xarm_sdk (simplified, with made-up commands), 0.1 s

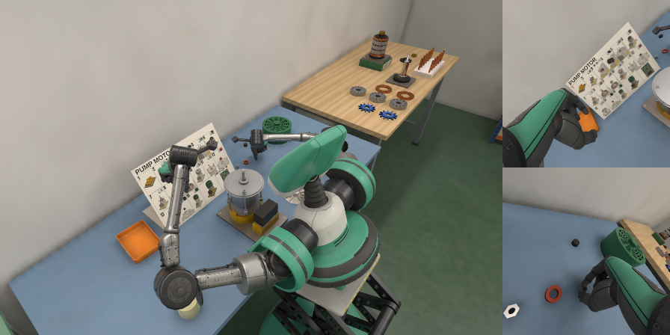R 628 -308 18, -1 -1 -100, 57 -82 0, 1, tips 15 35 124, 17 58 125, 6 44 70, -10 40 62, -21 39 56. L 475 240 331, -1 0 -100, -98 17 0, 20, tips 15 -22 125, 15 -71 125, 6 -44 75, -10 -41 66, -21 -39 60. Base. Camera -197 633 1056, 51 -55 -66, -75 -66 -3
right.set_servo_cartesian([627.5, -308.1, 18.4, 179.9, 0.4, 34.6])
right.set_gripper_position(9)
right.move_thumb(15.3, 34.9, 123.8)
right.move_index(16.5, 58.1, 125.2)
right.move_middle(6.3, 43.7, 70.5)
right.move_ring(-10.0, 40.0, 62.2)
right.move_little(-20.7, 39.3, 56.2)
left.set_servo_cartesian([474.7, 239.7, 331.4, 179.7, -0.3, -100.0])
left.set_gripper_position(181)
left.move_thumb(15.4, -22.0, 124.7)
left.move_index(15.1, -71.1, 125.4)
left.move_middle(6.5, -43.9, 74.5)
left.move_ring(-9.8, -40.5, 66.0)
left.move_little(-21.0, -39.4, 59.6)
base.move(0.0, 0.0, 0.0)

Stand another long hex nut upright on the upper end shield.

right.set_servo_cartesian([627.8, -308.1, 21.0, 179.9, 0.4, 34.7])
right.set_gripper_position(0)
right.move_thumb(16.2, 45.1, 120.9)
right.move_index(18.0, 48.9, 121.5)
right.move_middle(6.3, 43.7, 67.5)
right.move_ring(-9.9, 40.0, 59.2)
right.move_little(-20.2, 40.1, 54.4)
left.set_servo_cartesian([474.9, 239.7, 331.2, 179.7, -0.2, -100.0])
left.set_gripper_position(180)
left.move_thumb(15.5, -22.0, 124.6)
left.move_index(14.9, -71.2, 125.3)
left.move_middle(6.4, -43.8, 74.6)
left.move_ring(-9.9, -40.8, 65.8)
left.move_little(-21.1, -39.4, 59.3)
base.move(0.1, 0.0, 0.0)
